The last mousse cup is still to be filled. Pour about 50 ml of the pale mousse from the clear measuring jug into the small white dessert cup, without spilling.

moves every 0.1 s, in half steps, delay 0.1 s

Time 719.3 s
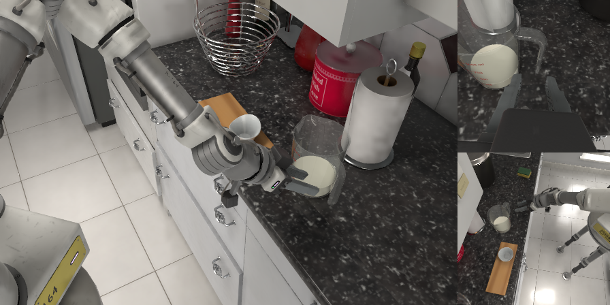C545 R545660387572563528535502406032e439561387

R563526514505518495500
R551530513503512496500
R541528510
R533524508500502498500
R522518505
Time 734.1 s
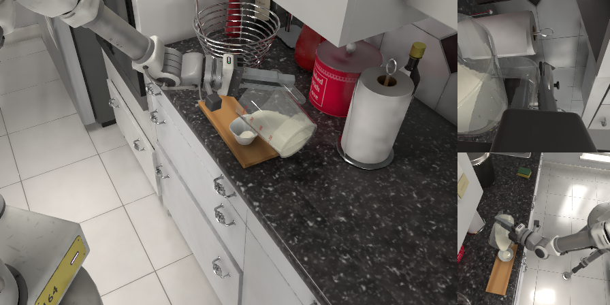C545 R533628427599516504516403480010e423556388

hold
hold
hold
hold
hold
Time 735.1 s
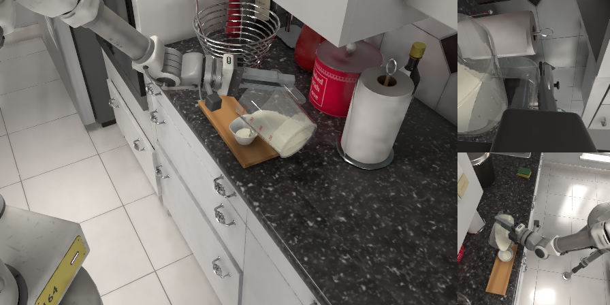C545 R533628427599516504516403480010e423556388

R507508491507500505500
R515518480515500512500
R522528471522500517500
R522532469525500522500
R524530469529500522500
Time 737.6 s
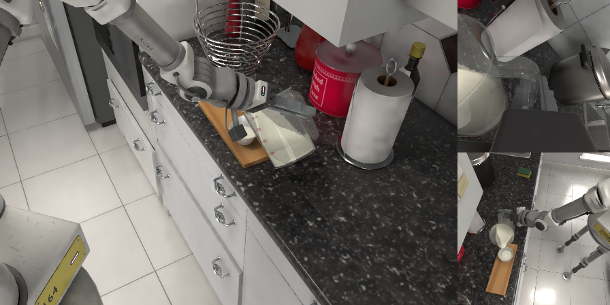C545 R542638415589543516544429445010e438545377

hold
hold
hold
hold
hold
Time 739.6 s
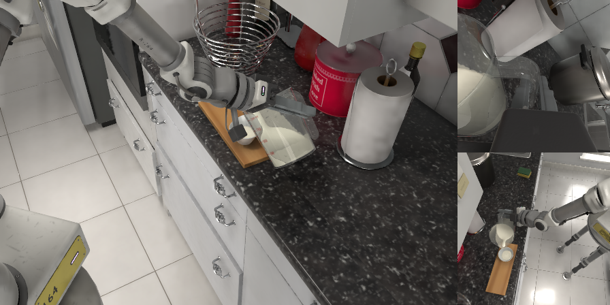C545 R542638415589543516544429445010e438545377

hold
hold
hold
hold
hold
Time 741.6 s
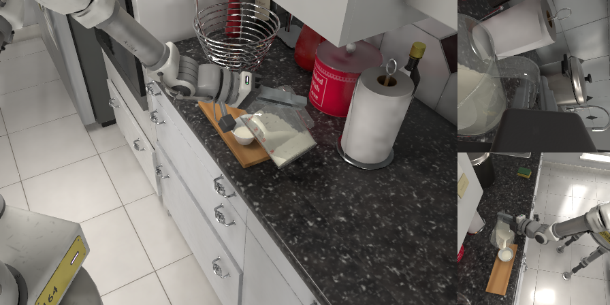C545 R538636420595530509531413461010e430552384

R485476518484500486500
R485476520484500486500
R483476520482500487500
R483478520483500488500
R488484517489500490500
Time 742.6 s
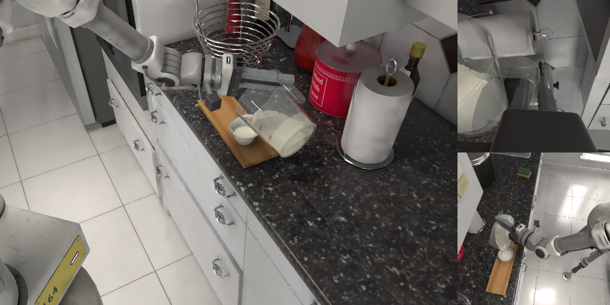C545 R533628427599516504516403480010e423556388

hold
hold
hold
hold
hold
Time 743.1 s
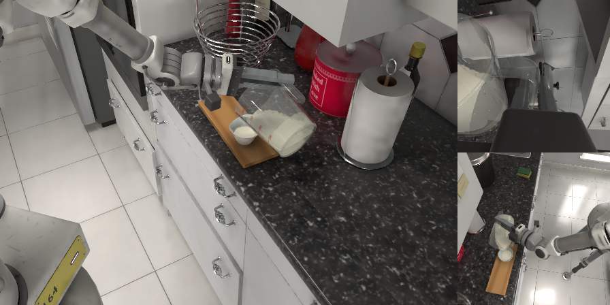C545 R533628427599516504516403480010e423556388

hold
hold
hold
hold
hold
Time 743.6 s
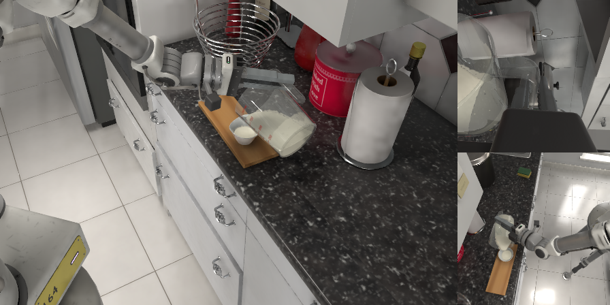C545 R533628427599516504516403480010e423556388

hold
hold
hold
hold
hold
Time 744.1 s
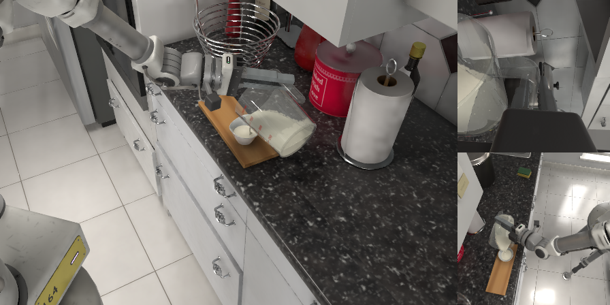C545 R533628427599516504516403480010e423556388

hold
hold
hold
hold
hold
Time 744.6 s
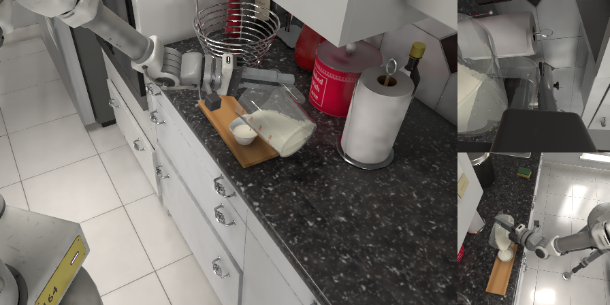C545 R533628427599516504516403480010e423556388

hold
hold
hold
hold
hold
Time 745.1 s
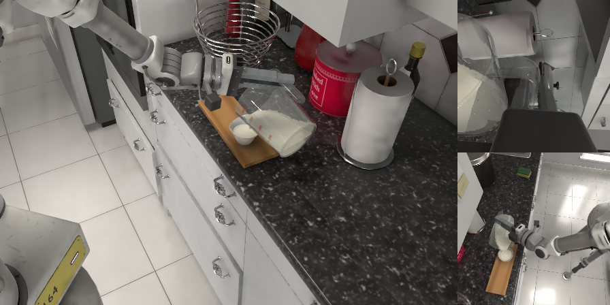C545 R533628427599516504516403480010e423556388

hold
hold
R507506491505500505500
R515516482513500510500
R520526474520500515500
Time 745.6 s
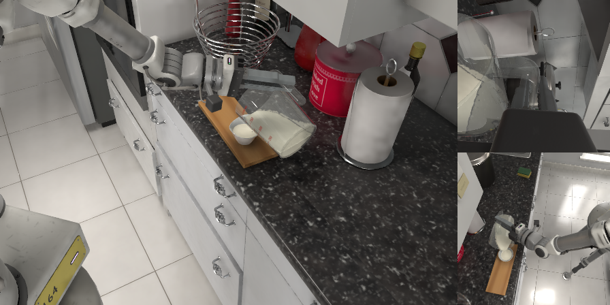C545 R534629426598518505518404477010e423556388

R520530470524500519500
R522530471525500522500
R520524472524500519500
R515516482518500515500
R508508489511500510500
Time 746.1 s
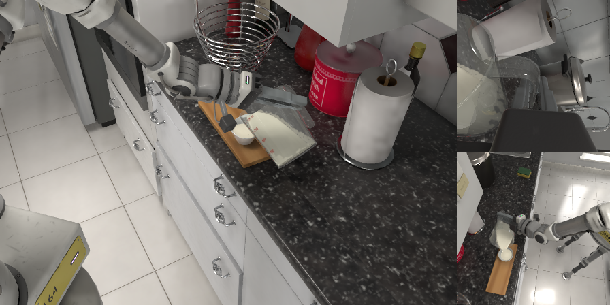C545 R539637419594533511534416457010e431551383

R503502494
hold
R500498500502500500500
hold
hold
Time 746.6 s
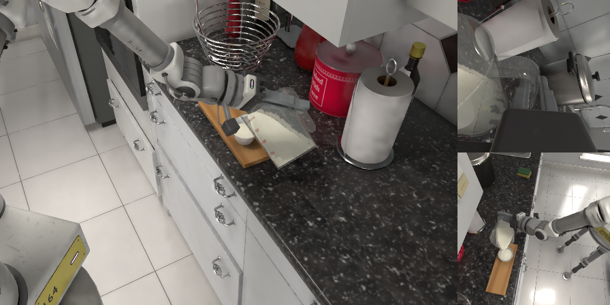C545 R540637418593535511536418455010e432550383

hold
hold
hold
hold
hold
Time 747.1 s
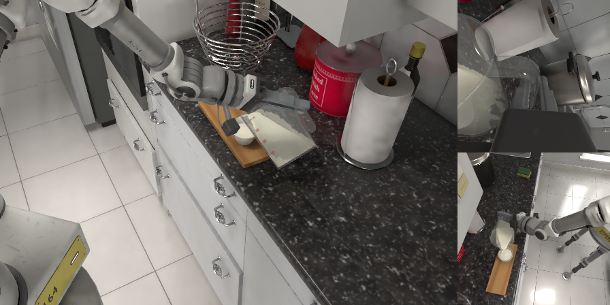C545 R540637418593535511536418455010e432550383

hold
hold
hold
hold
hold
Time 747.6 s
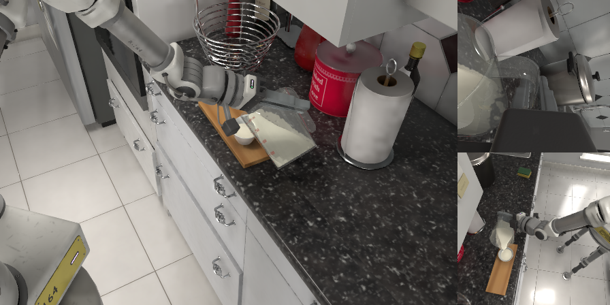C545 R540637418593535511536418455010e432550383

hold
hold
hold
hold
hold
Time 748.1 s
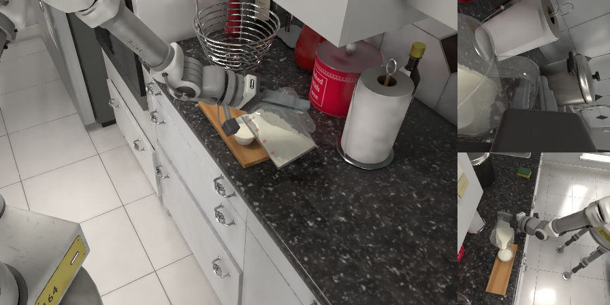C545 R540637418593535511536418455010e432550383

hold
hold
hold
hold
hold
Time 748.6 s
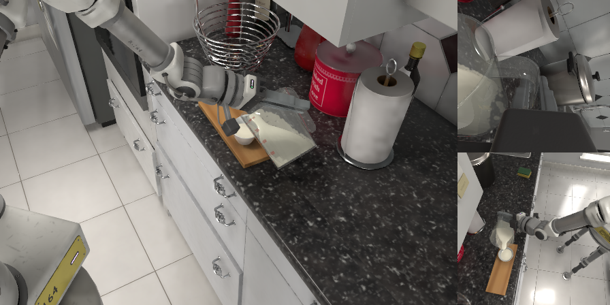C545 R540637418593535511536418455010e432550383

hold
hold
hold
hold
hold
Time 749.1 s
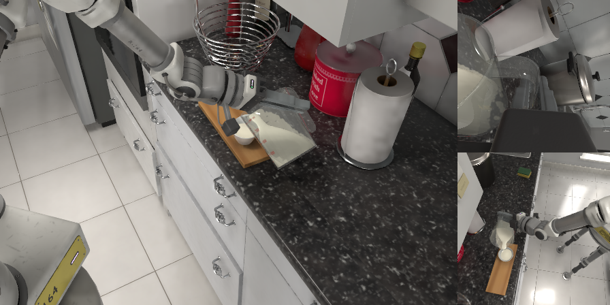C545 R540637418593535511536418455010e432550383

hold
hold
hold
hold
hold
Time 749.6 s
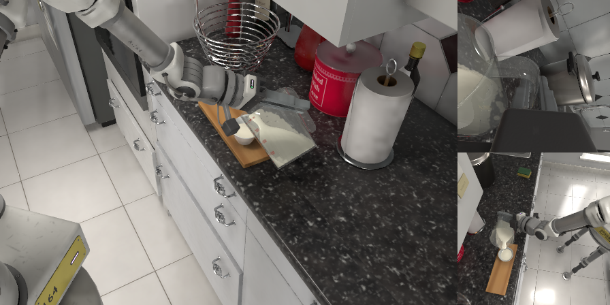C545 R540637418593535511536418455010e432550383

hold
hold
hold
hold
hold
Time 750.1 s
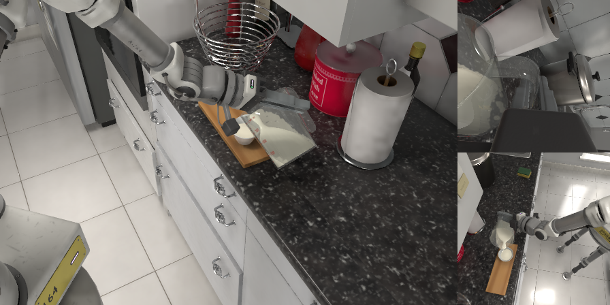C545 R540637418593535511536418455010e432550383

hold
hold
hold
hold
hold
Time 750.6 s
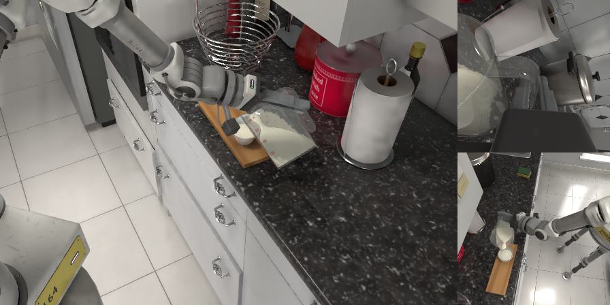C545 R540637418593535511536418455010e432550383

hold
hold
hold
hold
hold
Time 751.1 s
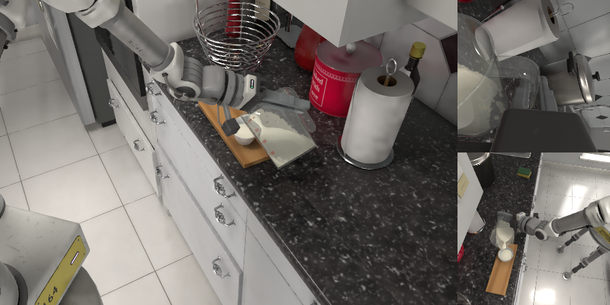C545 R540637418593535511536418455010e432550383

hold
hold
hold
hold
hold
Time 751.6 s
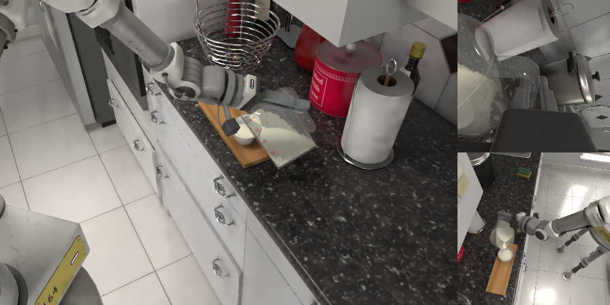C545 R540637418593535511536418455010e432550383

hold
hold
hold
hold
hold
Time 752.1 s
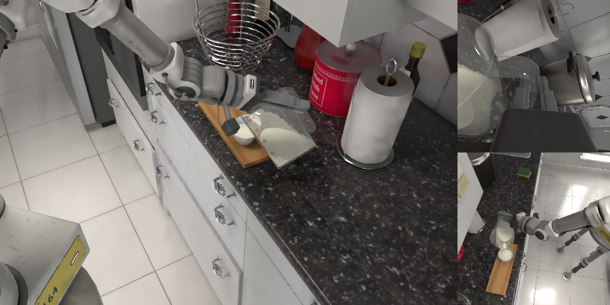C545 R540637418593535511536418455010e432550383

hold
hold
hold
hold
hold
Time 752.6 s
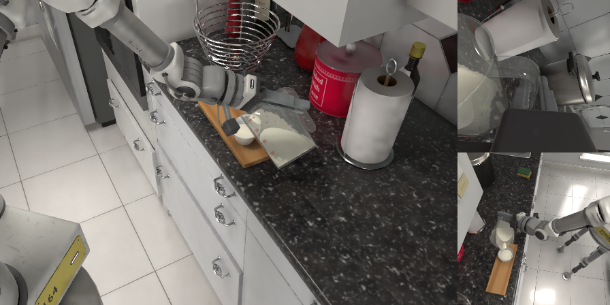C545 R540637418593535511536418455010e432550383

hold
R498498502498500498500
R495496505495500495500
R491492509491500493500
R488486513487500490500
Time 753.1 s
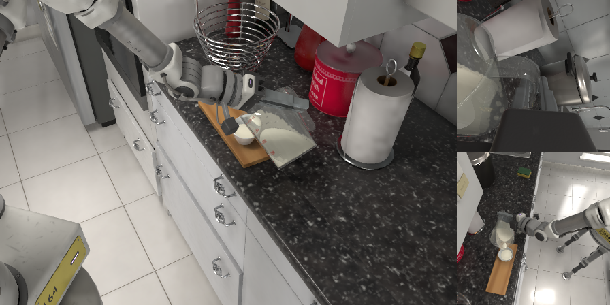C545 R539636419594532510533415458010e431551384

R488482517485500488500
R485478518484500486500
R485476518484500486500
R485476520484500486500
R485478520483500488500
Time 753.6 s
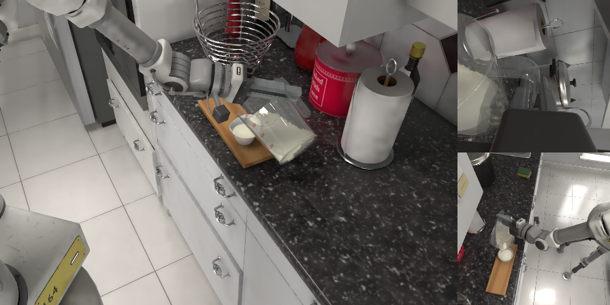C545 R536632423597523506524408470010e427554386

R483480520485500488500
R488484515489500490500
R493490509493500493500
hold
R498496502498500498500
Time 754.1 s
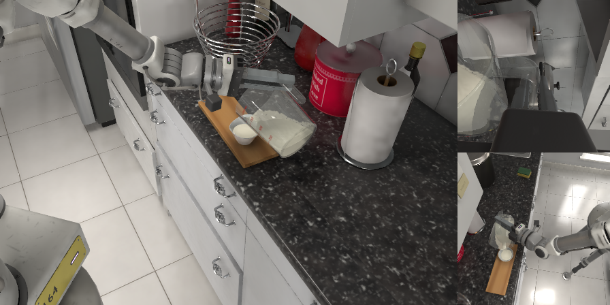C545 R533628427599516504516403480010e423556388

hold
hold
hold
hold
hold
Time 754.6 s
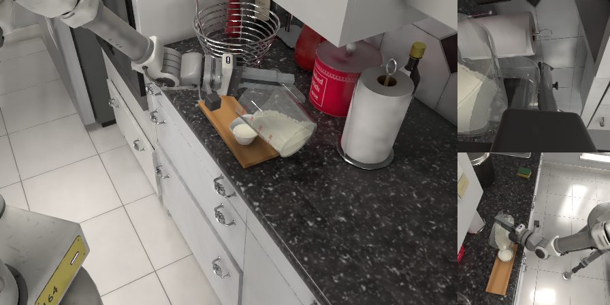C545 R533628427599515504516403480010e423557388

hold
hold
hold
hold
hold
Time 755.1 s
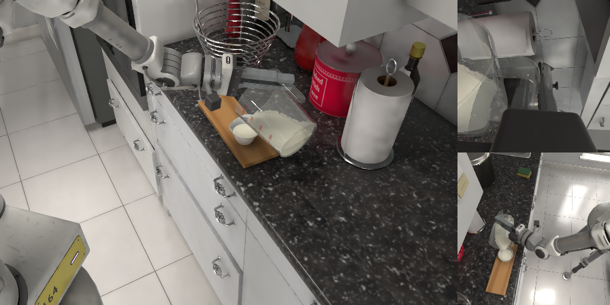C545 R533628427599515504516403480010e423556388

hold
hold
hold
hold
hold
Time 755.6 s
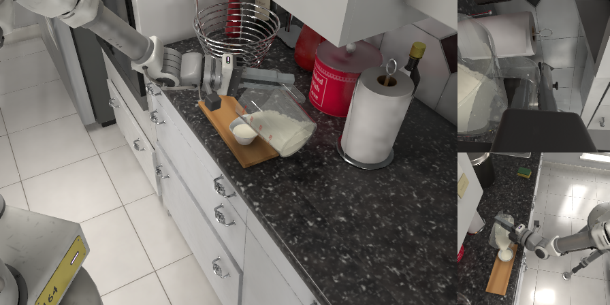C545 R533628427599515504516403480010e423556388

hold
hold
hold
hold
hold
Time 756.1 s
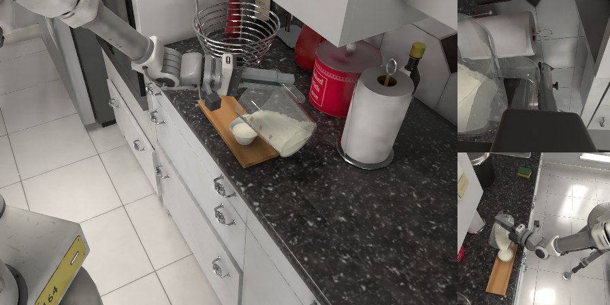C545 R533628427599515504516403480010e423556388

hold
hold
R500500498
R505508491505500505500
R512516483513500512500
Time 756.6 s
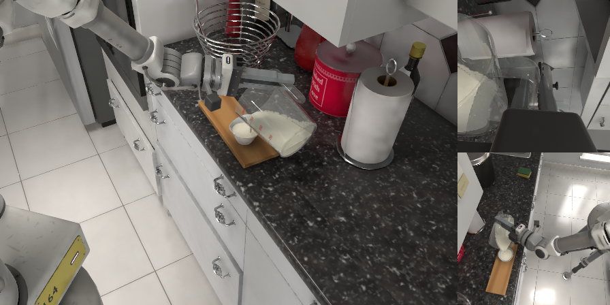C545 R533628427599515504516403480010e423557388

R520524474520500517500
R524530471526500520500
R522530471526500520500
R520526472524500519500
R513516482518500515500
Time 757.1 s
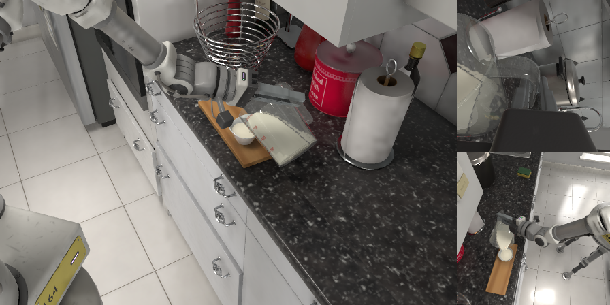C545 R538635420595529509531413462010e429553385

R508506487511500510500
R503502494505500505500
hold
hold
hold
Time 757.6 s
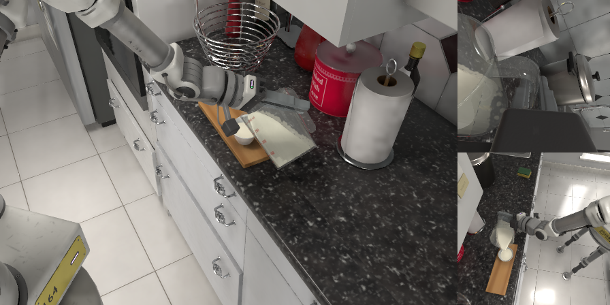C545 R540637418593535511536418455010e432550383

hold
hold
hold
hold
hold
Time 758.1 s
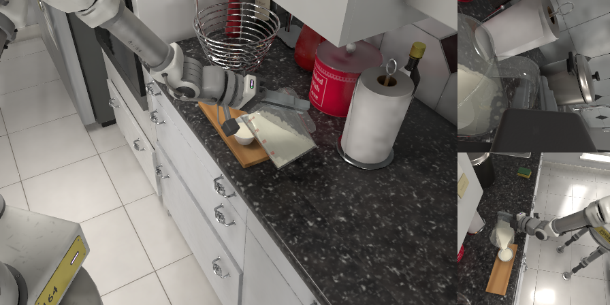C545 R540637418593534511536418455010e432550383

hold
hold
hold
hold
hold
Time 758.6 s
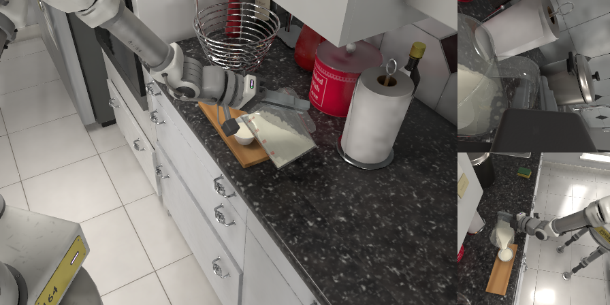C545 R540637418593534511536418455010e432550383

R502500498504500503500
R505500493505502505500
R512500485511502508500
R517502478515502512500
R525504467520504517500
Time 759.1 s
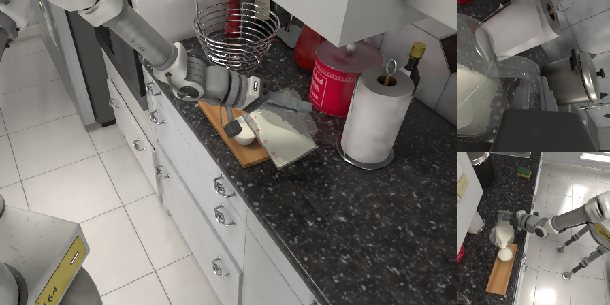C545 R541637416592537512538422451010e434549381

R530506460524506517500
R532510454528510520500
R533512452528512520500
R530514454528514518500
R528516455528514518500
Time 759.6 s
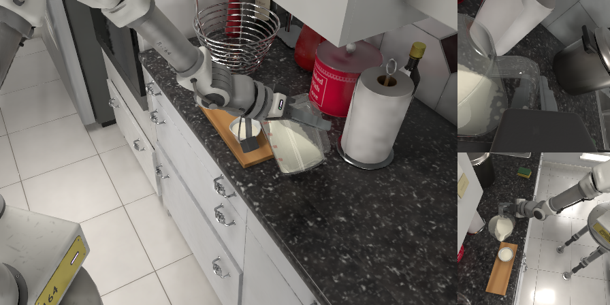C545 R550640404585550515545445430010e448542370

R523520461528514518500
R521522464528516516500
R518526470528516514500
R518528474528516514500
R515530478530516514500
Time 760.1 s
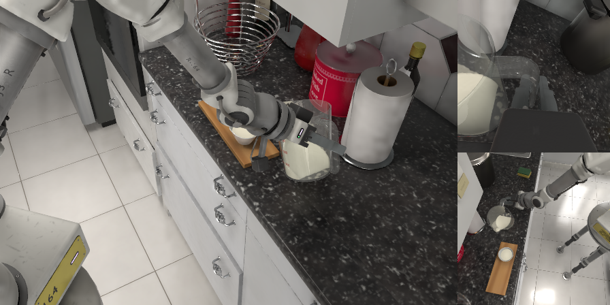C545 R556647395580557517540470413010e460542361

R513532482530516514500
R510536485531514512500
R510540489531514510500
R510552489527514508500
R510564489521512507500
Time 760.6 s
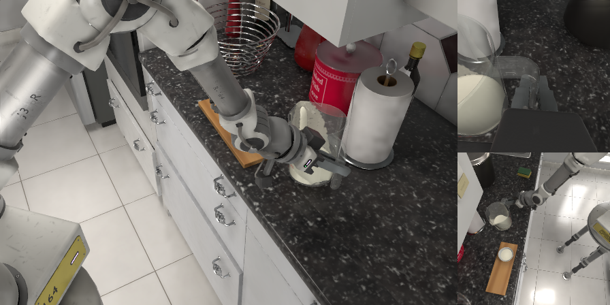C545 R559658392577560522529497404010e473547353

R505558495513506506500
R500540498506502503500
R498522500
R498514502
hold
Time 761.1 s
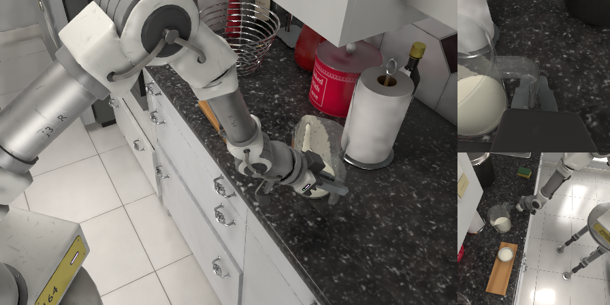C545 R559667391577560522526503403010e479553352

hold
hold
hold
hold
R500502500500500500521
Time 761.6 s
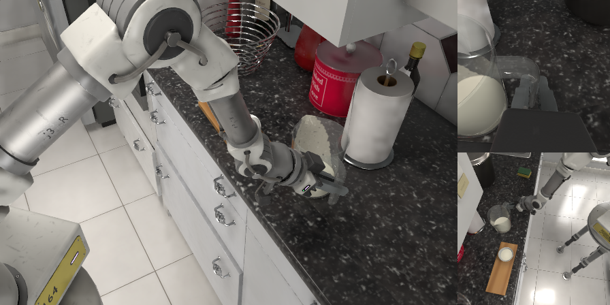C545 R559668391577560523526504403010e479554352

hold
hold
hold
R496498497
R488490496
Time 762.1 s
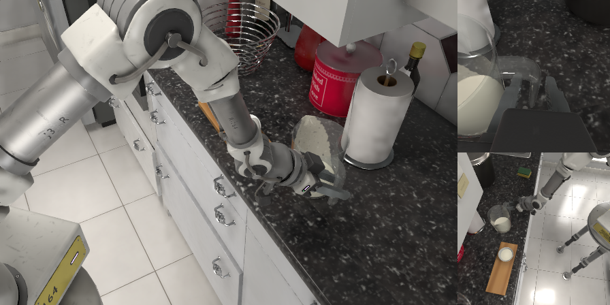C545 R559668391577560523526504403031e479554352

R475480493
R457464488
R442452484
R438440482
R440434482500500500540
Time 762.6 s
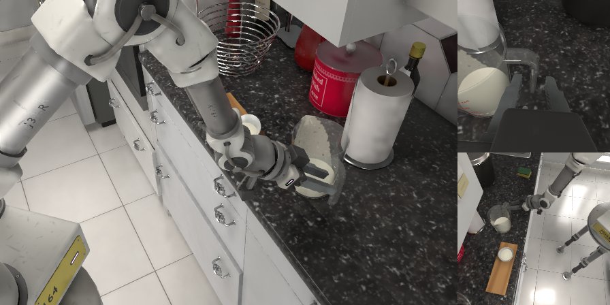C545 R548658387577560523526504403031e471543349

R446430483500500500540
R453434486500500500540
R469450492498500500535
R482468496
hold
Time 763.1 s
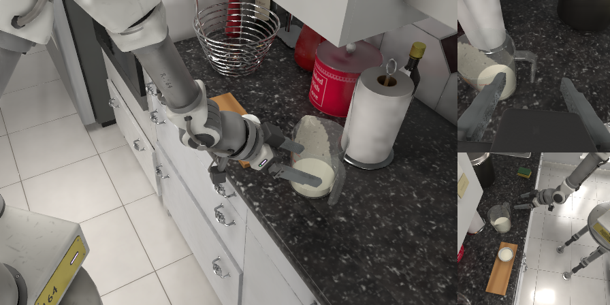C545 R538644384577560523526503404079e460531344

hold
hold
hold
hold
hold
